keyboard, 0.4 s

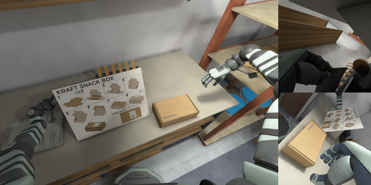R 378 477 425, 0 100 0, -99 0 -12, 37, tips 13 14 104, 18 64 105, 4 64 105, -10 64 102. L -379 555 421, 67 47 58, -35 88 -31, 0, tips 12 -37 104, 20 -45 105, 4 -45 106, -9 -36 47. Base. Head -2 52. Camera 674, 0 79 61, 100 0 0

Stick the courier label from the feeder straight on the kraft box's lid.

L> a8 r31 s6
